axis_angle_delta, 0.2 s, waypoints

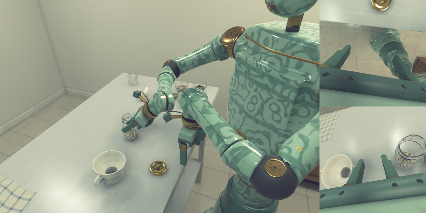R 530 -250 149, 65 -40 -64, -57 -82 -7, 42. L 364 6 167, 1 -2 -100, -79 -61 0, 102. Camera 653 512 729, -28 -79 -54, -93 36 -4

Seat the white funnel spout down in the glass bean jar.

right position: 4.0 5.2 -0.7; rotation: 0.72 0.63 0.29 22.0
left position: -1.9 2.4 1.9; rotation: 0.67 0.74 0.05 1.0
